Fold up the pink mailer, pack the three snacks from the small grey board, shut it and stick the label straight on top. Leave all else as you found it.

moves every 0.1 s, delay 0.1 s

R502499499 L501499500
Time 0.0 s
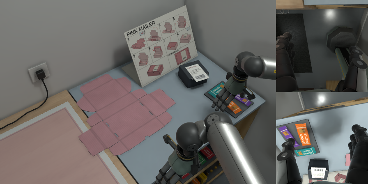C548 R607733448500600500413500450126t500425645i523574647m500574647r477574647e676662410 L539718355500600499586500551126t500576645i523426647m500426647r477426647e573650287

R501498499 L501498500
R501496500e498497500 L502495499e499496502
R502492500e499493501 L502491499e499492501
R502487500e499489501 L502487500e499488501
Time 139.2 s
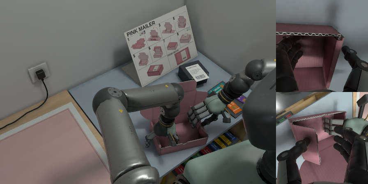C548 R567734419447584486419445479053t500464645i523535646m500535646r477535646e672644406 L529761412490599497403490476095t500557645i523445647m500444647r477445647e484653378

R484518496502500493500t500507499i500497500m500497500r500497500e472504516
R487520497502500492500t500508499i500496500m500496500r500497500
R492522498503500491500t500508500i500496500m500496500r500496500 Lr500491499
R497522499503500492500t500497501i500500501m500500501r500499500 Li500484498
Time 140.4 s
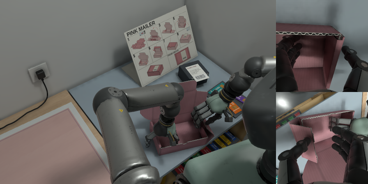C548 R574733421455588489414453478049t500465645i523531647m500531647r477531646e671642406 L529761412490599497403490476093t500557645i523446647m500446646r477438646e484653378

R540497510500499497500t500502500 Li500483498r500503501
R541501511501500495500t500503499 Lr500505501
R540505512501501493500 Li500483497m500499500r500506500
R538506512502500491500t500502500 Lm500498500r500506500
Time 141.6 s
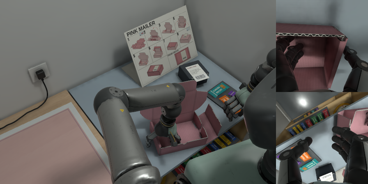C548 R609736431475597493406474476046t500468645i523531647m500531647r477531646e683639396 L530761412490599498403490476090t500556645i523436645m500449646r477447646e485653379

Li500509501m500489500r500498500
R499500499 Li500509501
Li500508501m500488500r500497501
Li500507501m500487500r500497501
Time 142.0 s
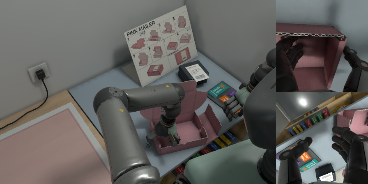C548 R609736431475597493406474476046t500468645i523531647m500531647r477531646e683639396 L530761412490599498403490476091t500557645i523442646m500449647r477447647e485653378

R499500500 Li500507501m500486499r500497500
Lm500486499r500497500
R498505500 Lm500486499r500497500
R494519500 Lm500485499
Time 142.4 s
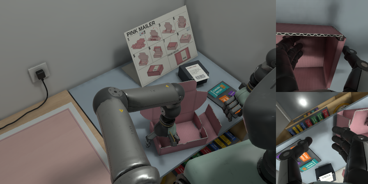C548 R608736431475597493406474476046t500468645i523531647m500531647r477531646e683639396 L530761412490599498403490476092t500557645i523446647m500448647r477445647e484653378

R491532500500500501500 Li500503500m500484498
R489538501 Lr500497500
R489536501 Lm500484498
R489532500 Li500501501m500484498r500497500
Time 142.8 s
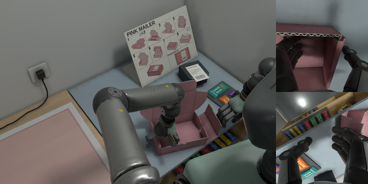C548 R605750431474596493407473476045t500468645i523531647m500531647r477531646e679644400 L529761412490599498403490476092t500557645i523447646m500447647r477445647e484653378

R488526498e485507511 Li500500501m500483498
R485516497501500499500e482504513 Li500499501
R483506497501500498500e484504511 Lm500483497
R484497495500500501500r500500501e493502505 Li500498500m500483497
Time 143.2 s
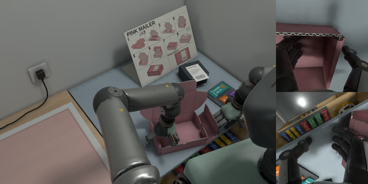C548 R599759431475597494406475476045t500468645i523531647m500531647r477531646e672647405 L529761412490599498403490476093t500557645i523447647m500446647r477444647e484653378

R485490495500500503500 Lm500483497r500498499
R486487496499500503500r500501501 Li500496500m500497499
R484487496 Li500494501m500510502
R483489495500500501500 Li500493501m500513502r500495500
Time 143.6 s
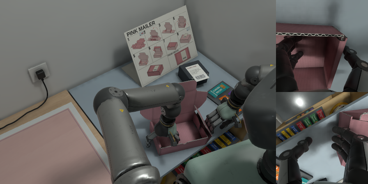C548 R593756429472596493407471477045t500468645i523531646m500531646r477531647e670647407 L530761412490599497403490476107t500556645i523450646m500432645r477446646e485653379

R483491495500500502500r500501500 Li500492501
R488489496499500507500 Li500491500m500509501r500494500
R492486496500501512500t500499500i500501500m500501500r500502500 Li500490500m500508501
R491488493504503514500r500503500 Li500489500m500508501
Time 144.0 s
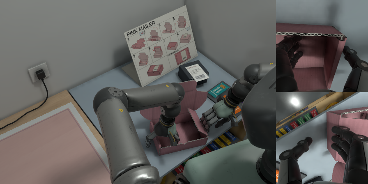C548 R587751428465593493409464477045t500468645i523530646m500530646r477530647e670647407 L530761412490599497403490476099t500557645i523449646m500441646r477446646e485653379

R488491491507504512500 Li500488500m500508501r500494500
R483494491509505507500i500503501r500501500 Lr500494500
R480497491510505500500t500499500i500506502 Li500487500m500506501r500493500
R481499490512504490500e477498519 Li500486500m500505502r500494501
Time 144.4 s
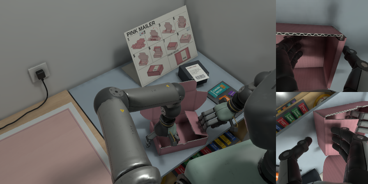C548 R581747424453588505413455478046t500467645i523529646m500531646r477532647e679649400 L530761412490599497404490476094t500557645i523448646m500445646r477445646e485653378

R486500492512503486500i500505501m500501500e464494525 Li500486500r500494501
R492500497507502491500 Li500485499
Lm500504501
Li500485498
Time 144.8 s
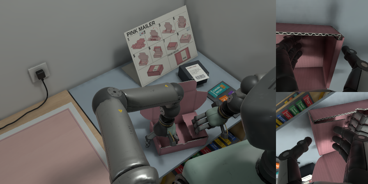C548 R575747422466592518407470477048t500467645i523534647m500532646r477532647e669647408 L529761412491600497403490476094t500557645i523447647m500445647r477443647e484653378

Ri500501500 Lm500504500
Li500485498r500495499
Ri500499500 Lm500502500
R501501500i500498500
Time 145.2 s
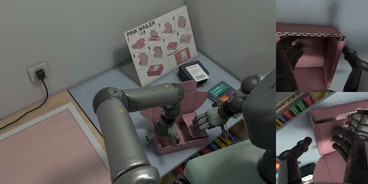C548 R576747422466592518407470477048t500467645i523535647m500532646r477532647e668647408 L530761412490600498403490476092t500557645i523438646m500447647r477445647e484653378

Li500495499m500501500
Ri500497499 Li500497499
Ri500497499 Li500499500m500500501
Ri500497499 Li500499500
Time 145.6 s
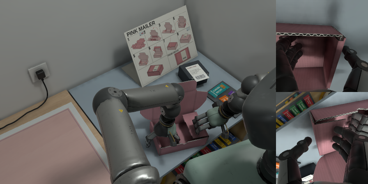C548 R576747422466592518407470477048t500467645i523534647m500532646r477532647e669647408 L529761412490600498403490476092t500556645i523438646m500446646r477445647e484653378

Ri500497500 Li500501501
Li500502501m500499501
Li500503501
Li500505501m500498501r500493500
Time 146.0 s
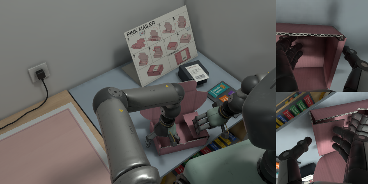C548 R576747422466592518407470477048t500467645i523532646m500532646r477532647e669647408 L530761412490600498403490476092t500557645i523438646m500447647r477445647e484653378

Li500506501m500497501
Rt500501500i500498500r500499500 Li500507501
R497503499501499496500t500503499i500499500m500499500r500498499 Li500508501m500496500r500493499
R494507498503499491500t500506499i500497500m500497500r500496499 Li500508501m500495500
R493509499504500489500t500511497i500495499m500494499r500494499 Li500508501m500494500r500492499
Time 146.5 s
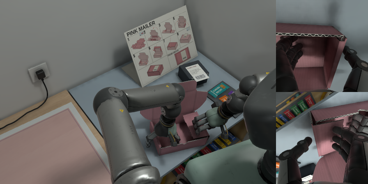C548 R576748422469593519406474476046t500468645i523531646m500532646r477531646e667647409 L530761412490600498404490476091t500557645i523441646m500448647r477445647e484653378

R494508499503500489500t500515496i500492499m500492499r500492499 Li500508501m500493500
R496507499503500490500t500518495i500489498m500490498r500490498 Li500509501m500492500
R498506500503500491500t500512497i500492499m500494499r500494499 Lm500492500
R499507500502500491500t500512497i500490498m500495499r500495499 Li500508501
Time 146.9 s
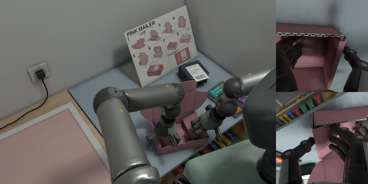C548 R575751422484596523404490475027t500478642i523527646m500522645r477522645e653647416 L530761412490600498404490476092t500557645i523443646m500447647r477443646e485653378

R499509500503500490500t500511498i500490499m500495500r500496500 Li500508501m500491500r500495499
R498513500503500487500t500511497i500489498r500495499 Lm500490500
R498516500504500486500t500511497i500490498m500495499r500495499 Lr500495500
R498513499503500490500t500513496i500492499m500495499r500495499 Li500507502m500489500r500501501
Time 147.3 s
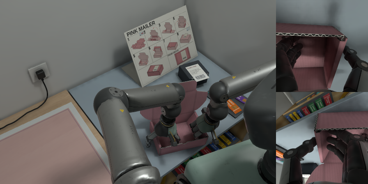C548 R576755422500596527404507475017t500483642i523519644m500517645r477517644e639648420 L530761412490599498404490476091t500557645i523445646m500448647r477440646e485653379

R499507499t500513496r500496500 Lm500488500r500505501
R501506499t500514495i500492499m500495499r500496500 Lm500488500r500506501
R502506499499500501500t500516494i500491498 Lm500487499r500506500
R502506499t500517494i500489498m500493499r500496499 Lr500505500
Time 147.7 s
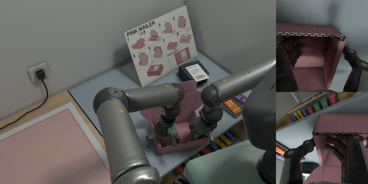C548 R576756422506596529404513475016t500483642i523520645m500516644r477513644e631649421 L530761412491600497404490476092t500557645i523445647m500447647r477442647e485653379

R502506499500499501500t500517493m500492498 Lm500486499
R502506499500499501500t500517493i500488497r500495498 Lr500501500
R502506500499500502500t500518492i500487497m500491497r500494498 Lm500485498r500499500
R503506500
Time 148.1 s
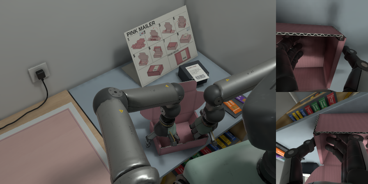C548 R576756422503596528404510475015t500484642i523520645m500517645r477513644e633649421 L530761412491600497404490476093t500557645i523444647m500447647r477446646e485653378

R503506500499500501500 Lm500485498
R503506500499500502500 Lm500485498r500499500
R503506500499499502500 Lm500487498
R503506500499499502500e506501498
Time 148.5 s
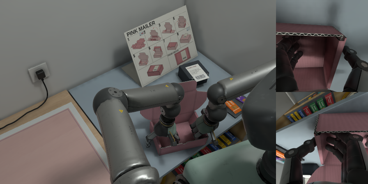C548 R576756422499596527403506475014t500485642i523520646m500517645r477514644e637649420 L530761412491600497403491476102t500557645i523445646m500437646r477446646e485653378

Ri500486495m500490496r500493497 Lm500504500
R503506499499500504500 Li500505501m500510501r500497500
R504505499497500509500 Li500504501m500511501r500496500
R505505500496500511500 Lm500507501r500495500
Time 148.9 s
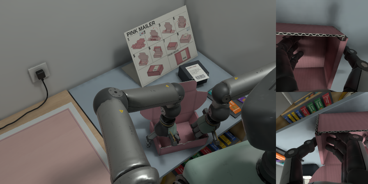C548 R576756423494596526403500475013t500486641i523519645m500516645r477514644e642648419 L530761413491600497403491476100t500556645i523446646m500439646r477447646e485653379

R504504499496500512500 Li500504502r500495501
R503503499496500512500t500514495m500488497r500490497 Li500503502m500504501
R503502499496499512500 Lm500505501r500494500
R502502499497499512500m500487495r500488495 Li500502502m500504501r500493500
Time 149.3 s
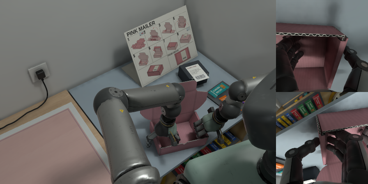C548 R577756423477595521405482475012t500488640i523519645m500518646r477516645e658650414 L530761413491600497404490476096t500557645i523446646m500443646r477447647e485653379

R502502499497500513500
R502501499496500513500t500511496m500486494r500486494 Lr500492500
R502500499496500512500e523502484 Li500502502m500504501
R501500498497500509500 Li500501502r500491500
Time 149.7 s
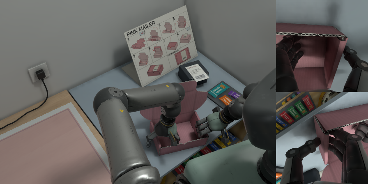C548 R578756423460590517410465476009t500490640i523516645m500516646r477516645e671653406 L530761413491600497404490476095t500557645i523446647m500444647r477447647e485653379

R500500498t500511497i500489497m500486495r500483494 Li500501501
Lr500491499
Li500501501m500502500
Rt500512496i500494498r500484493 Li500500501m500501500r500491499
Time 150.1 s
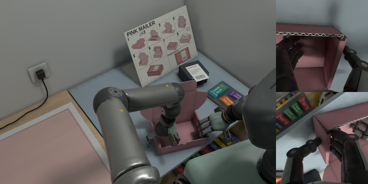C548 R578756423455588515412459477004t500491640i523511644m500512645r477514646e674653403 L530761412491600497403490476094t500557645i523446647m500446647r477446647e484653378

Lr500491499
Lr500493499
R499501498501500497500
R498502498502501492500
